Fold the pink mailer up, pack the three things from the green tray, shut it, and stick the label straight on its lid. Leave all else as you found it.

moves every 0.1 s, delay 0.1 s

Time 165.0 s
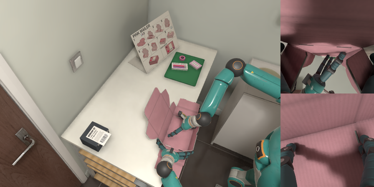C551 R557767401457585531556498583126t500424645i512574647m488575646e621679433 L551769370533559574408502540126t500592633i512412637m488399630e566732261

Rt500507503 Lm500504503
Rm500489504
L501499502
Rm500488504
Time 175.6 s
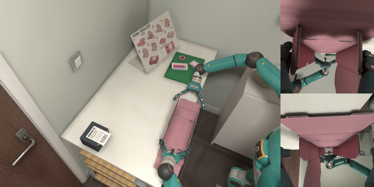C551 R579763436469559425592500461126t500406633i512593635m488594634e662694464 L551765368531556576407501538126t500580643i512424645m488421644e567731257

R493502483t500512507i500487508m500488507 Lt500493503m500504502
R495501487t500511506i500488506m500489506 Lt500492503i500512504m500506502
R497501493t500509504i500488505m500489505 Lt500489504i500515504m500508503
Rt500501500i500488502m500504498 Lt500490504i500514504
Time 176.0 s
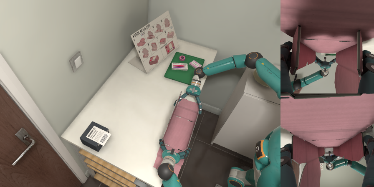C551 R577764430468559426592500461126t500421643i512580643m488580643e661694464 L551765368532556576407501538126t500580643i512424645m488422644e567731257

Rt500493497i500487501
Rt500499500i500497502m500493503 L501503500t500491504i500510504m500502501
Rt500515505i500493503m500479507 Lt500492503i500509503m500500501
Rt500533508i500486504m500468508 Lt500493504i500508503m500499500
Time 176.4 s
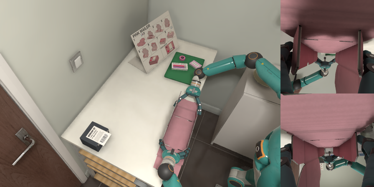C551 R576764429468559426592500460126t500420643i512566647m488579643e661695464 L551765368531556577407501537126t500581643i512425645m488424645e567731257

Rt500533507i500478504m500471505 Lt500494503i500507502m500499499
Rt500527504i500475501m500475501 Li500506502m500499499
Rt500519502i500480499m500479499
Rt500511500i500488498m500483498 Lt500494502m500498499
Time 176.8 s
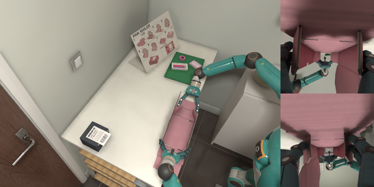C551 R576764428468559425592500461083t500450651i512548651m488552651e661695464 L551765368531556577407501537126t500581643i512424645m488422644e567732257

Rt500506497i500495497m500486497 Lt500495502i500506502
Rt500507494i500493496m500484496 Li500505502
Rt500506494
R500500501i500495498 Lm500499500
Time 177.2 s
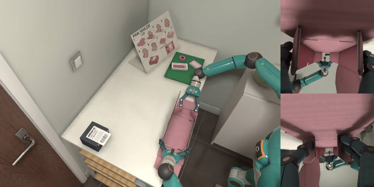C551 R576764428468559426592500461063t500459650i512536648m488541649e661695464 L551765368531556577407501537126t500581642i512424645m488421643e567732257

Rt500506497i500493499m500490499
R499500499t500504499 Lt500494503i500507503
R499500498 Lt500491504i500512504m500504502
R499500497i500498500 Lt500488505i500516505m500508503
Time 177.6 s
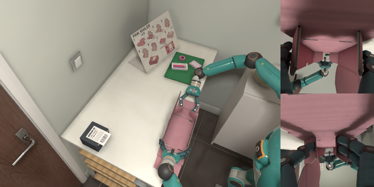C551 R576764429468559426592500461047t500464645i512527646m488530646e661695464 L551765368531556576407501537126t500580643i512423645m488420643e567732257

R499500497 Lt500487505i500518506m500510504
R498500497t500499500i500501501m500498500 Lt500488505
R498500496i500502501m500499500 Lt500489505i500515505m500507503
R498500496t500498500m500501500 Lt500491504i500512504m500504502
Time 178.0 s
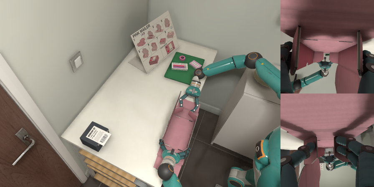C551 R576764428468559426592500460044t500465645i512526646m488527646e661695464 L551765368531556576407501538126t500580643i512425645m488423644e567731257

R498500496t500497500i500502500 Lt500492504i500510503m500502501
R498500495m500502500 Lt500492503i500508503m500501500
R497500494 Lt500493503i500507503m500499500
R496500491t500498500i500501500e495497498
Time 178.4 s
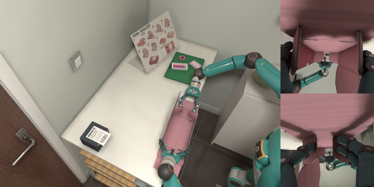C551 R575764427468559426592500460047t500464645i512528646m488528646e660695463 L551765368531556577407501537126t500581643i512425645m488423644e567731257

R494500487 Li500509503m500501500
R492500482 Li500508503m500503501
R492501481 Lm500502500
R493500484t500493501i500514501m500515501 Li500509503m500502501
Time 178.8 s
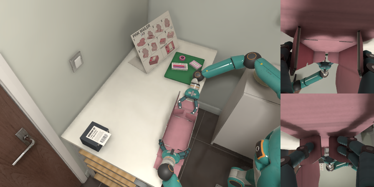C551 R573764422468559426592500460049t500463645i512529646m488528646e658694463 L551765368531556577407501537126t500581642i512424645m488421644e567731257

R496500488 Lt500490504i500511503m500505502
Lt500489505i500513504m500508504
R499501498m500507500 Lt500488505i500514504m500509504
Lt500489505i500512504m500507503
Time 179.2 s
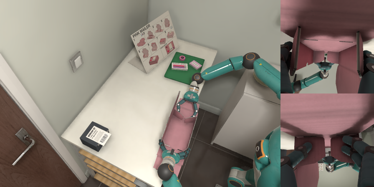C551 R572764418468559426592500460063t500459646i512539647m488538647e656694462 L551765368531556576407501537126t500581642i512424645m488422644e567731257

Lt500490504i500510503m500504501
Lt500491504i500509503m500502501
R498500496 Lt500492504i500508503m500500499
R495500491 Li500507503m500499500
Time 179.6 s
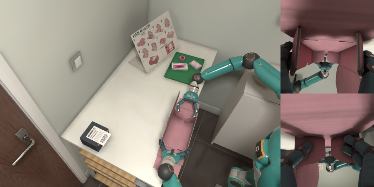C551 R571764418468559426592500460065t500458646i512542647m488540647e656694462 L551765368531556576407501537126t500581642i512424645m488422644e567731257

R492500485 Lt500493504i500506503
R490500480 Lt500494503m500499500
R489500480 Lt500493503i500509503m500502501
R490501483 Lt500491504i500512504m500507503
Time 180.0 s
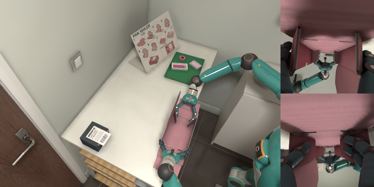C551 R568764411468559426592500461068t500457646i512542647m488541647e654694461 L551765368531556576407501537126t500581643i512423645m488420643e567731257

R496501493 L502502501500500500500i500511504m500507503
R503500507 Lt500490504i500512504m500508503
R508497518 Lt500489505i500513504m500507503
R511494525 Lm500506502
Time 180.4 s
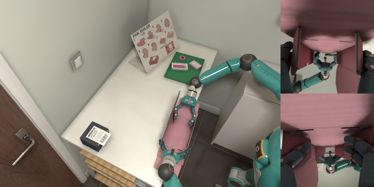C551 R567764410468559426592500460068t500457646i512542647m488542647e652695460 L551765368531556577407500537126t500580643i512425645m488423644e567731257

R513489529 Lt500491504i500510504m500504502
R515483532e516487507 Lt500492503i500508503m500501500
R516482530502498503500t500499500i500501500m500501500 Lt500493503m500499500
R517485526506495507500 Li500507502m500499499
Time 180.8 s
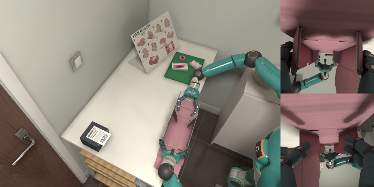C551 R573758423468559426592501461069t500456646i512542647m488542647e658691463 L551765368531556577407501537126t500581643i512425645m488423644e567731257

R518490522509491512500m500501500 L501502499m500499500
R518496518512489516500 Lt500494503
R518499515514488518500 Lt500493503i500509503m500502501
R518498514515487519500 Lt500491504i500511504m500505502
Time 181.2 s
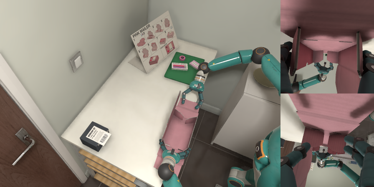C551 R581755432465563430594524475070t500456646i512543647m488543647e668688466 L551765368531556577407500537126t500581643i512424645m488420643e567732257

R519498514515487519500 Lm500506502
R518498515515487519500 Lt500491504i500512504m500507503
R518499515515487519500 Lt500489504i500514504m500508503
R518499515515487519500 Lt500490504i500512504m500506503
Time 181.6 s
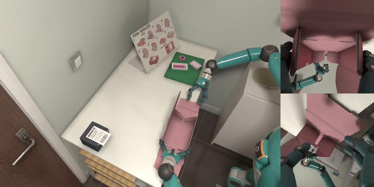C551 R588754439459566437585553501070t500456646i512543647m488543647e679685467 L551765368531556577407500537126t500581643i512424645m488422644e567732257

R519499514514487519500 Lt500491504i500510504m500503502
R519499514514486519500 Lt500492503i500509503m500501500
R518499515515487519500 Lt500493503i500508503m500501500
R518499515515487519500 Li500507503m500501500
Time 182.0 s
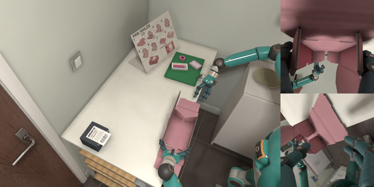C551 R595754444453566442567570525070t500456646i512543647m488543647e690684468 L551765368531556577407501538126t500581643i512424645m488422644e567732257

R521506515510492517500 Lt500494503i500507502m500499500
R525517514502499514500 Lt500492504i500510504m500504502
R524528514497504511500 Lt500489504i500513504m500508503
R519536512495506508500e504514501 Lt500489505i500514505m500510504
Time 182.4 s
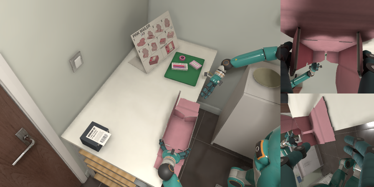C551 R605758452441559446544581540070t500456646i512543647m488543647e700683466 L551765368531556577407501537126t500581643i512424645m488421644e567732257

R511539507495504504500
R503540504 L500502500
R499537501 Lt500490504i500510503m500505502
R498528500 Lt500491504i500509503m500502501
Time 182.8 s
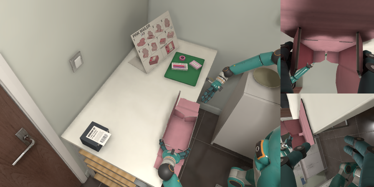C551 R609774455435553445541585534070t500456646i512543647m488543647e699691467 L551765368531556576407501537126t500581643i512425645m488423644e567731257

R498517500 Lt500492503i500508502m500501500
R499507501 Lt500493503i500507503m500499500
hold
R500500500 Lt500494503i500507503
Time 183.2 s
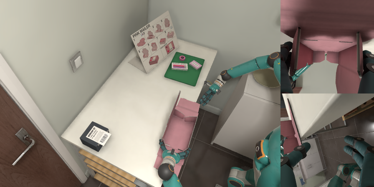C551 R608780455435553445541585534070t500456646i512543647m488543647e697697467 L551765368531556577407501537126t500581643i512424645m488421643e567732257

R500500500500501500500 Lt500493503i500509503m500503501
Lt500492503i500510503m500506502
Lm500505502
Lt500491504i500512504m500506503
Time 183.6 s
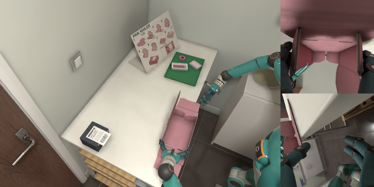C551 R608780455435553446541585533070t500456646i512543647m488543647e697697467 L551765368531556577407501537126t500581642i512424645m488422644e567732257

R499501499t500505500i500495500m500494500 Lt500488505i500513504m500510504
R495504497t500512500i500488500m500488500 Lt500490505i500512504m500508503
R492508494500499500500m500488500 Lt500491504i500510504m500504502
R489508490t500504500i500498500m500498500 Lt500492503i500508503m500501500
R488507486t500510498i500492498m500492499 Lt500493503m500499500
